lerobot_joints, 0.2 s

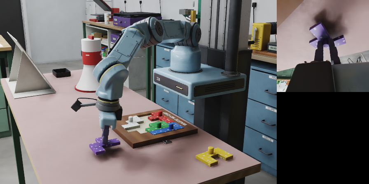R joints -32 78 21 35 -51 77 -136, 654 432 44, 13 -3 -99, 32 95 1, 14. Torso joints 497. Base. Camera 963 1261 446, -43 -85 -29, -89 46 -1
{"j1.pos": -32.0, "j2.pos": 78.3, "j3.pos": 21.2, "j4.pos": 34.8, "j5.pos": -51.3, "j6.pos": 77.5, "j7.pos": -135.7, "grip.pos": 20, "t1.pos": 497.2, "forward.pos": 0.0, "left.pos": 0.0, "turn_left.pos": 0.0}

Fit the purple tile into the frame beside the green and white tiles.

{"j1.pos": -32.0, "j2.pos": 74.8, "j3.pos": 20.5, "j4.pos": 36.9, "j5.pos": -50.9, "j6.pos": 79.5, "j7.pos": -132.9, "grip.pos": 0, "t1.pos": 497.2, "forward.pos": 0.0, "left.pos": -0.1, "turn_left.pos": 0.0}
